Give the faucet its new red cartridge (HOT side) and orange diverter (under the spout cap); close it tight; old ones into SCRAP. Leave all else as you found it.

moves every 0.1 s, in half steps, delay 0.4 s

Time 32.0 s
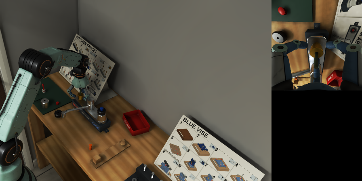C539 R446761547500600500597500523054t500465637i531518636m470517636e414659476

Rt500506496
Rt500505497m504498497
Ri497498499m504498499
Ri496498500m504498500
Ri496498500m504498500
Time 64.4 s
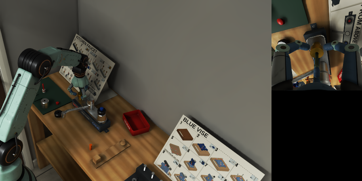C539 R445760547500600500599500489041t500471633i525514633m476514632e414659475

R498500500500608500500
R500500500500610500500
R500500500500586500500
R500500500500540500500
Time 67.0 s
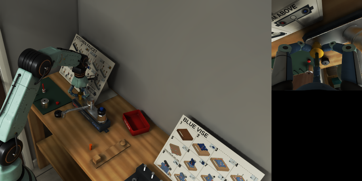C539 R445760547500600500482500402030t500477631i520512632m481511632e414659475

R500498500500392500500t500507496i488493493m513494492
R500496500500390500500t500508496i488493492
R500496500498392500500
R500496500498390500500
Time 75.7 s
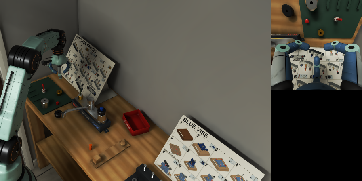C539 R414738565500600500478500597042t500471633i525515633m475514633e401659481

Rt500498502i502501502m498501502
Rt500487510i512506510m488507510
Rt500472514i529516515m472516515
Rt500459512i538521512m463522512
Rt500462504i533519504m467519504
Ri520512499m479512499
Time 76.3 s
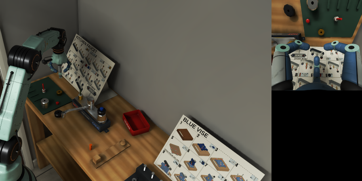C539 R414736565500600500478500597043t500470633i525515633m475515633e401659480

Rt500488498
hold
hold
R502496500t500513500i490494500m510494500
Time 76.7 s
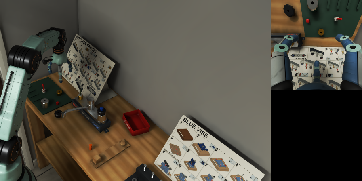C539 R414736565500600500478500597126t500430649i562535648m439536649e401659480

R504494498
R510492493t500511499i491495499m509495499
R516490491t500506499i492495499m508495499
R521490489t500505500i491495500m509495500
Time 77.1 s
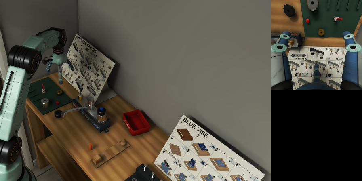C539 R414736565500600500478500597142t500418647i570541647m429541647e401659480

R525492485t500505500i490494500m510494500
R533492480t500506500i490494500m510494500
R537490478t500507500i490494500m510494500
R543492474t500508500i490494500m510494500
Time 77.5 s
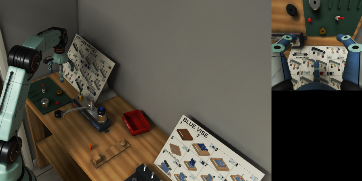C539 R417734564500600500478500597117t500433646i557533647m443533647e402658479

R546496471t500508500i490494500m510494500
R550498471t500508500i490494500m510494500
R548498471t500508500i490494500m510494500
R547502473t500509500i489494500m511494500
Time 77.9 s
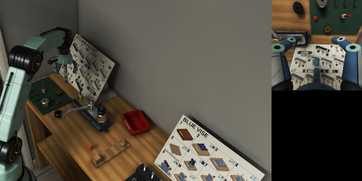C539 R424732559500600500478500597093t500441646i545526647m455526647e404656476

R543506475t500512500i489494500m511494500
R539510478t500512500i495497500m505497500
R531512480t500512500i495497500m505497500
R525516485t500512500
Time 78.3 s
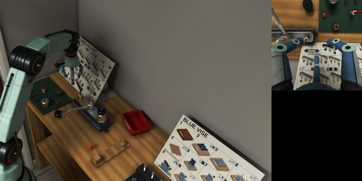C539 R435732553500600500478500597068t500451647i533519647m466519647e407654472

R519518489t500502499i495497498m506497498
R514522491t500506498i489494496m512493496
R508526496t500502500i497498499m503498499
R502538500t500509498i492496497m508496497
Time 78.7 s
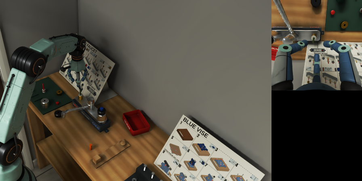C539 R443734548500600500478500597046t500466647i525514647m475515647e410654470

R500550500t500501501i506503502m494504502
R500556500t500500501
R500554500
R500544500i503502501
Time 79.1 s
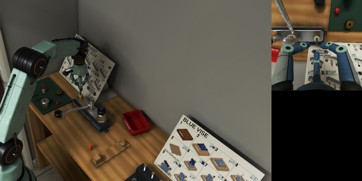C539 R446740547500600500478500597030t500472646i518510645m482510645e411654470

R500536500
R500526500m499500500
R500516498
R500506500
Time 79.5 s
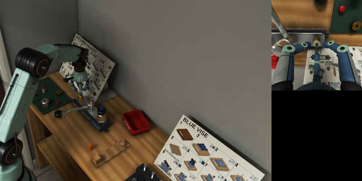C539 R446752547500600500478500598037t500473646i523513646m478513646e413656473

R500502500
hold
hold
Rt500505500i496498500m504498500
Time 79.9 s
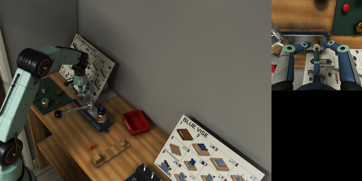C539 R446757546500600500478500598038t500473646i523513646m477514646e413658474

hold
Rt500505500i496498500m504498500
Rt500505500i496498500m504498500
Rt500505500i496498500m504498500
Rt500505500i496498500m504498500
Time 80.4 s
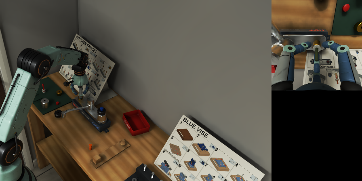C539 R446757547500600500478500598034t500475647i522513646m478513646e413658474

Rt500502500i496498500m504497500
Ri499499499m501499499
Rt500504498i495497497m505497497
Rt500505498
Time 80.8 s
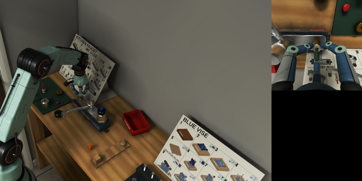C539 R446757546500600500478500598024t500481647i517510646m482510647e413658474

R500498500t500506498i495497498m505497498
R500490500
R500480500
R500464500t500504498
R500450500
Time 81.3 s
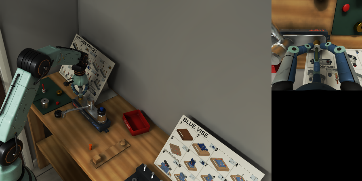C539 R446757546500600500478500598020t500482647i516509646m484509646e413658474

R500442500t500502499i497498499m503498499
R498440502t500501500
R490446505t500501502i500500502m500500502
R478454509i500500502m500500502
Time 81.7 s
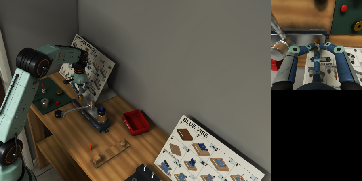C539 R446752546500600500478500598014t500486645i513508645m486508645e413657473

R455462519t500502501i499499502m501500502
R433468526t500504501i497498501m503498501
R432480528t500505500i496498500m504498500
R461492516t500505500i495497500m505497500
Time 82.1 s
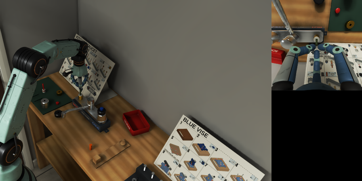C539 R445739547500600500478500598009t500488645i511506645m489506645e411654470

R490500505t500505500i495497500m505497500
Rt500503500i495497500m505497500
R502498500t500501499i499499499m501499499
R504494498t500495499i504502499m496502499
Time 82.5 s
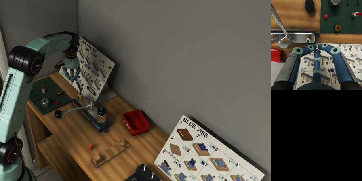C539 R432732552500600500478500598004t500491647i509505647m491505647e406653470

R512492495t500486499i511506499m489506499
R523492491t500482499i515509499m485509499
R533496486t500485500
R541502484t500492500i508505500
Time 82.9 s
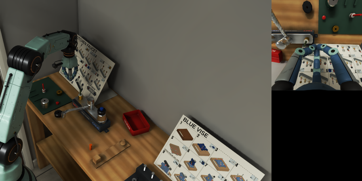C539 R431732552500600500478500597000t500493648i507504648m493504648e406653471

R545510481t500497500m496502500
R539518486
R529524488
R520534493
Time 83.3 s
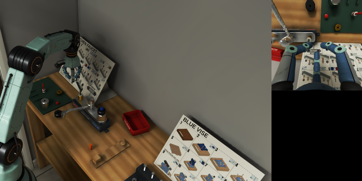C539 R436731550500600500478500597031t500476647i520511647m480511646e407653470

R510542495
R504554498
R502560500
R500558500
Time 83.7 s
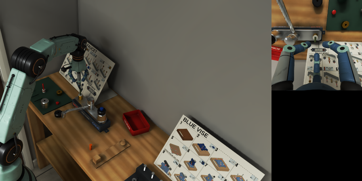C539 R444734547500600500478500597038t500473647i523513647m477513647e410654469

R500552500
R500540500
R500530500
R500522500
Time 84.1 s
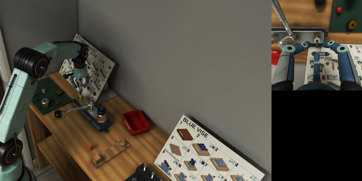C539 R446745547500600500478500597038t500473647i523514647m477513647e412656471

R500514500
R500506500
hold
hold
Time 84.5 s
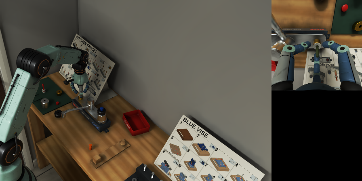C539 R446755547500600500478500598038t500473647i523514647m477513647e413658474

Rt500502500i499499500m501500500
R498498500t500505500i495497500m504498500
R496498500t500505500
Rt500505500i495497500m504497500
Rt500505500i495497500m504497500
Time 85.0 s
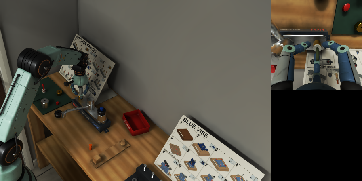C539 R446757547500600500478500598038t500473647i523514647m477513647e414658474

Rt500505500i495497500m504497500
R500496500t500505500i495497500m504498500
R500492500t500501499i498499499m501500499
R500490500t500504498i495497497m505498498
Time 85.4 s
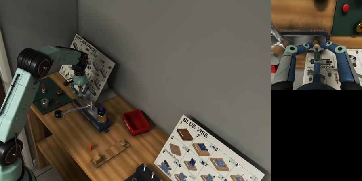C539 R445757547500600500478500598027t500479647i518511647m481511647e413658474

R500488500t500504498i493496496m506497497
R500486500i494497497
R500490500
hold
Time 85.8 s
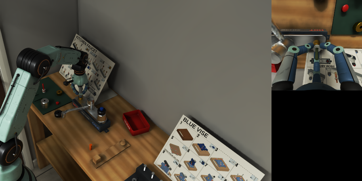C539 R445755547500600500478500598022t500482647i515509647m483510647e413658474

hold
R500486500
R500468500
R500448500
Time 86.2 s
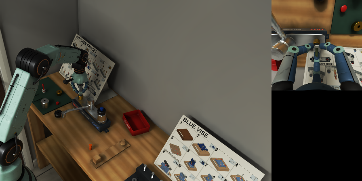C539 R445753547500600500478500598020t500483646i515509647m483510646e413657473

R498434500
R490440505
R478452509
R457460519
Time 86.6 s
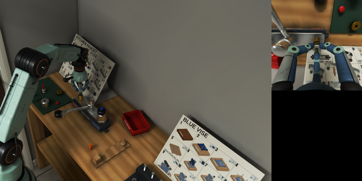C539 R445748547500600500478500598020t500483646i515509647m483510646e412656472

R435468526
R416478533
R404486538
R398496540
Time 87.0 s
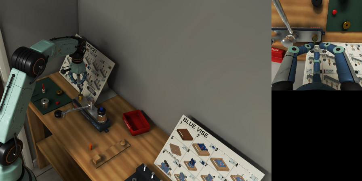C539 R442736548500600500478500598020t500483646i515509647m483510646e410654470

R398506540
R400514540
R400522542
R404534540
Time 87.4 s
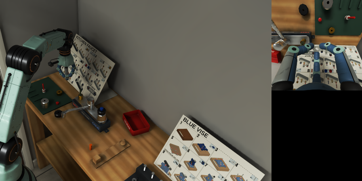C539 R423731555500600500478500597020t500483646i515509647m483510646e404653472

R412544535
R426550528
R441554521
R463554514
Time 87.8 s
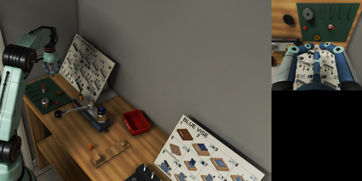C539 R401735564500600500478501598020t500483646i515509647m483510646e397656478

R478548509
R490536505
R496524500
R500512500
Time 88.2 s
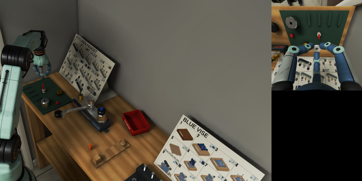C539 R386747570500600499478501598020t500483646i515509647m483510646e391661486

hold
Rm505496497
hold
hold
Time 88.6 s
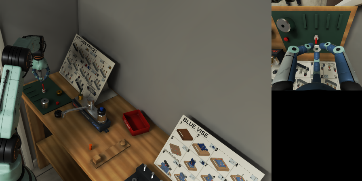C539 R384754571500600500478500598020t500483646i515509647m483510646e390664489

R500508498t500503499i496499499m504498499
R500516498
R500528498
R502538498i496498498
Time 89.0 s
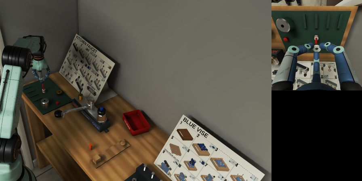C539 R384754571500600500478500598020t500482647i515509647m483508646e390664489

R502548498
R500552498
R500546500
R500536500
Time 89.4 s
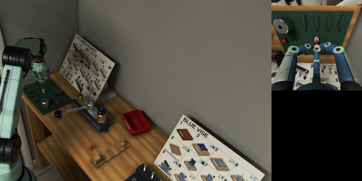C539 R384758570500600500478500598020t500482647i515509647m483509647e390665489

R500524500
R500516500m505499498
hold
hold
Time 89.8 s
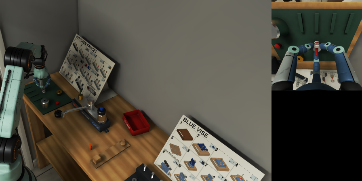C539 R384769570500600500478500598020t500482647i515509647m483509647e391668492

R500500500
hold
Rt500502499i497498499m503498499
Rt500501500i499499500m501499500
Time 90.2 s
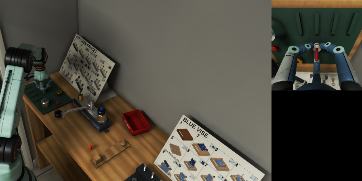C539 R384772570500600500478500598020t500483647i515509647m483510647e391669494

Rt500499500i501501500m499501500
Rt500497500i503502500m497502500
Rt500495500i504503500m496503500
Rt500493500i506503500m494503500
Rm497502500
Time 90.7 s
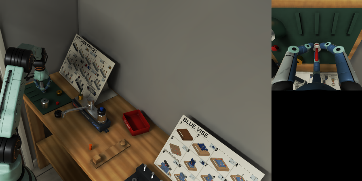C539 R384772570500600500478500598021t500482647i515509647m483510647e391669493

hold
R500498500
R500492500
R500484500
